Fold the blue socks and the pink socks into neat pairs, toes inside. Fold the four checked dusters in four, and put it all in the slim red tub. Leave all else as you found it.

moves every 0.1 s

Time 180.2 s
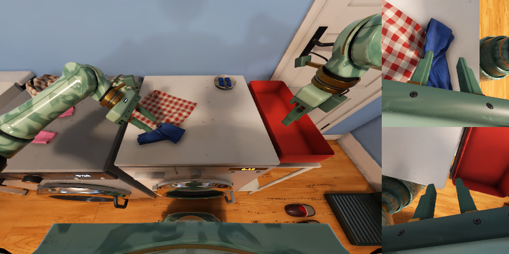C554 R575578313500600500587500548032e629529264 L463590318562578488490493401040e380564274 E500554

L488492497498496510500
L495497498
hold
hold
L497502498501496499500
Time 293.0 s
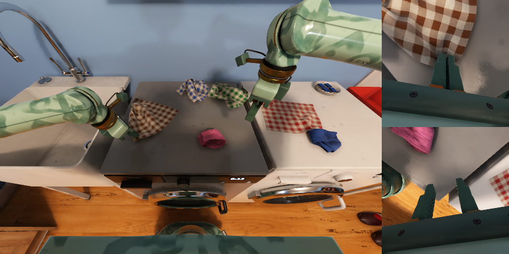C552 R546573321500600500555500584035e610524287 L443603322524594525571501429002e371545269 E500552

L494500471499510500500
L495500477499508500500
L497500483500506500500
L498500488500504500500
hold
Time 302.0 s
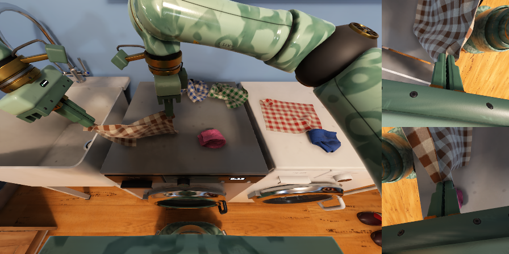C552 R483564314494600500479498598002e558522307 L432562304531595504514500401002e364530255 E500552

R503474476498509503500e504484497 L498475493500506500500e501489500
R504474476498509503500e508477494 L498475492500507500500e502487498
R504475477499509502500e508474493 L498476493500507501500
R503478479500509502500e507476492 L498479493500506501500e503488501
R502483483499507502500 L499483495500505501500e502481495
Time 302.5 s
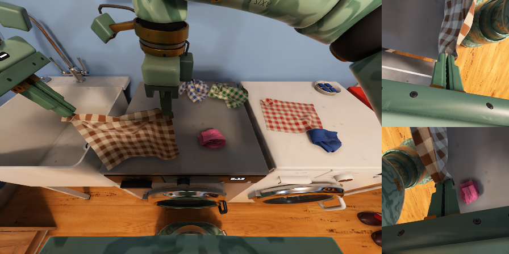C552 R485551302489599500496499600002e562510303 L431549301530595501502500400002e365523255 E500552

R501488489499504501500 L500488497e503470488
R501492493499503500500 L498492498e503468482
R501495496 L496495499e502479485
Le500492492
hold
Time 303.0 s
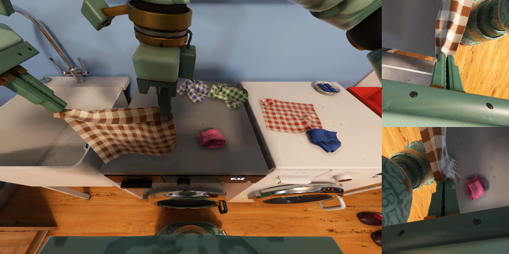C551 R485547299488599500501500600002e563506302 L430546300530595500500500400002e366512249 E500552

hold
hold
L500499500501500500500
hold
hold
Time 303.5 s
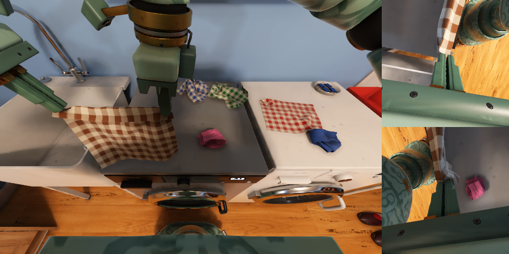C552 R485547299488599500501500600002e563506302 L430546300530596501500501400002e366512249 E500552

hold
hold
hold
hold
hold
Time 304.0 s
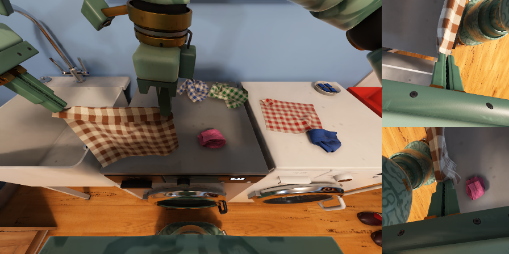C552 R485547299488599500501500600002e563506302 L430546300530595501500501400002e366512249 E500552

hold
hold
hold
hold
hold
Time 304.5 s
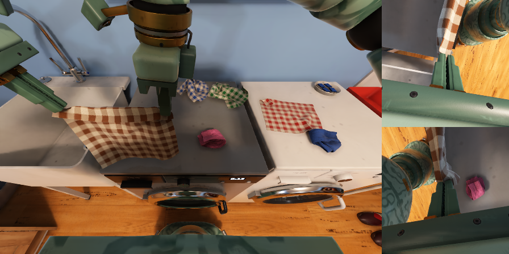C552 R485547299488599500501500600002e563506302 L430546300530595501500501400002e366512249 E500552

hold
hold
hold
hold
hold
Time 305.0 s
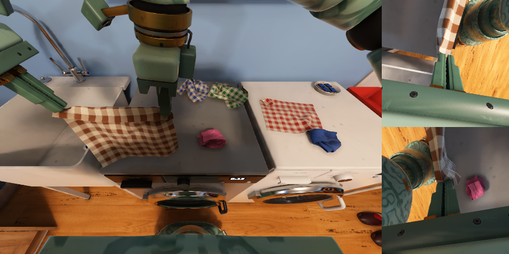C552 R485547299488599500501500600002e563506302 L430546300530595501500501400002e366512249 E500552

hold
hold
hold
hold
hold
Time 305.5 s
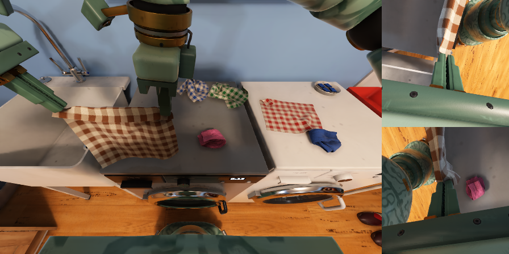C552 R485547299488599500501500600002e563506302 L430546300530595501500501400002e366512249 E500552

hold
R501505502 L503505501499501500500
R501512505 L503511504e501506509
R502518509 L503518508e499512510
R502522511 L501522511e499512509
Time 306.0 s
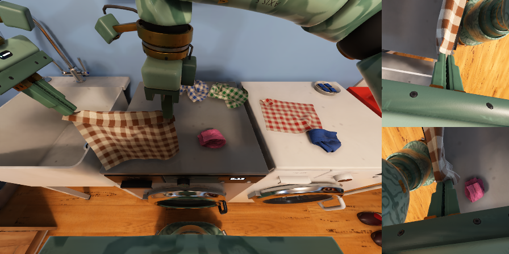C552 R486552301489599500501501600002e563510303 L431550302530596499499500400002e366514252 E500552

R501521515 L501522514e501508510
R500518518501500501500 L501519518
R500517521 L500517521
R500517521 L500517521
R500517521 L501517521
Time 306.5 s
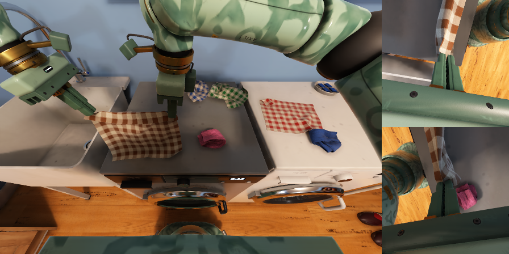C552 R486563312488599500501500600002e564520306 L431562313530595499499499400002e368517258 E500552

R500516520 L501517520
R500516521 L500517520
R500517521 L500516520
R500516522500501501500 L500516521
R501515522500501502500 L501515522
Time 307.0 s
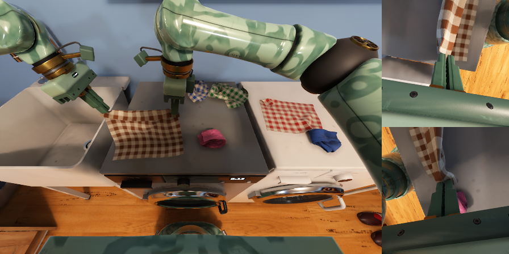C552 R486572324487599500501501600002e563528307 L432571324530595499499499400002e371518266 E500552

R501514522 L501514522
R500513522501500502500 L501513522
R500513522501500503500 L500514523
R500513522500500503500 L500514523e510501515
R500513523500500503500 L500514522
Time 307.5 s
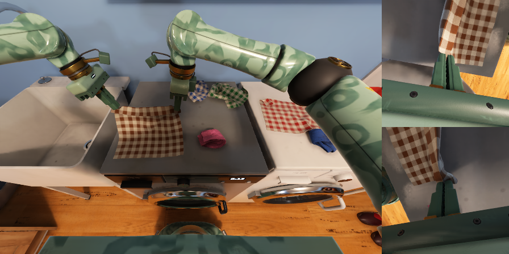C552 R486580336483599499501501600002e562536308 L432579337530595499499499400002e377520275 E500552

R500513522 L500513521
R500512519501501502500 L500512519
R500510517501501502500 L501510517
R500507512 L501507512
R500504507 L500504507
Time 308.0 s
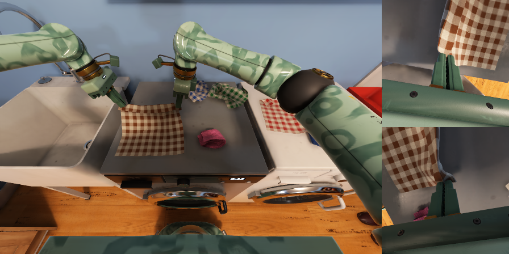C552 R487585344481598500502500600002e559541308 L432584345530596499499499400002e382522282 E500552

R500502503501500501500 L500502503
hold
hold
L500499499
hold
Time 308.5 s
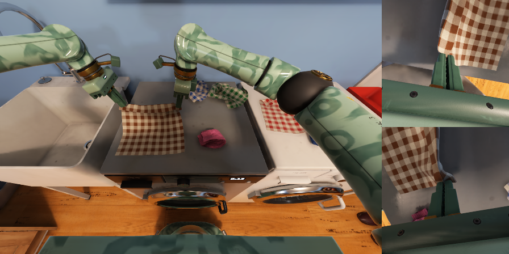C552 R487586345480598501501500600002e559542308 L432585346530596499499500400002e382523283 E500552

L500499498
R500500495 L500499493
R500500491 L499500487
R501501486 L499500481
R502502483499500500500 L499501477
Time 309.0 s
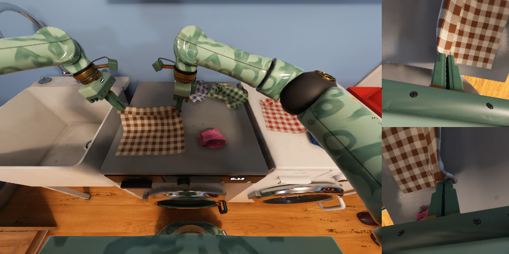C552 R487587342480598501501499600002e561543308 L432585341529596500499500400002e379523280 E500552

R502504481 L499503475
R501506480 L498506475
R500510480e507510499 L499510477e489502485
R500513480 L499512478
R501514480 L500513479
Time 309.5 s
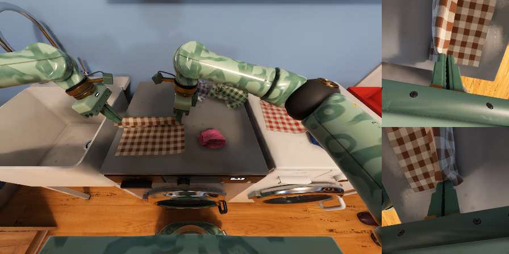C552 R487592331480598500501500600002e566546307 L431589328530596500499500400002e373524271 E500552

R501513480 L500513479
R500514479 L499514478
R500514480499500499500 L499514479499500500500
R501515482496500499500 L500515481496500500500
R501517484493500500500 L500517483493500500500
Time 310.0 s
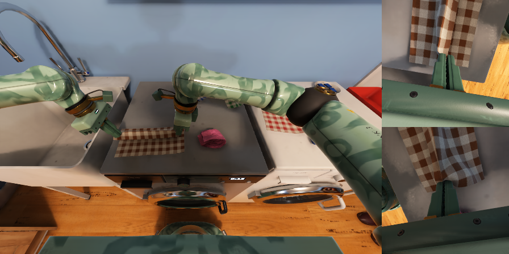C551 R487599322480598498501502600002e568551306 L431597318530595498499498400002e369529266 E500552

R500518485492500500500 L500517484492500500500
R499517486493500500500 L500516486493500500500
R499514492496500500500 L500515492
R500512500 L500512500
R501510503 L500509503
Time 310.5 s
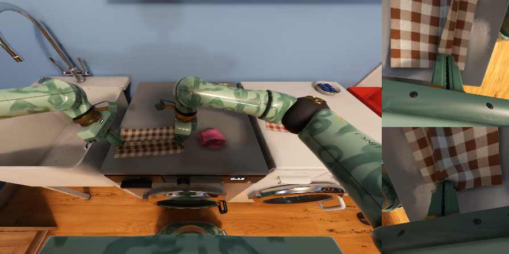C552 R487608317480597489501512599002e568556305 L431606314530595489499488401002e370531267 E500552

R501507503 L500507503
R500505502 L500505502
R500503502 L500503502
hold
R500500500
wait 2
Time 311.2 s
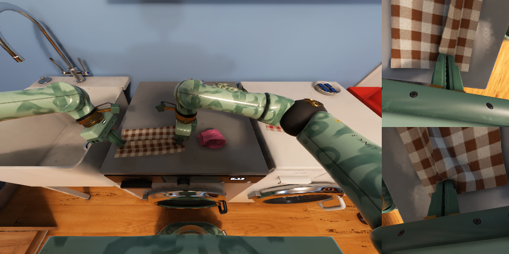C552 R487610318480597489501512599002e568558304 L431608315530595489499489401002e370532269 E500552

hold
R501500498501500500510 L500500497501500500510
R501499496503500500515 L500500495502500500515
R501499494503500500500 L500499495503500500500
R500499495503500500508 L500499495504500500508
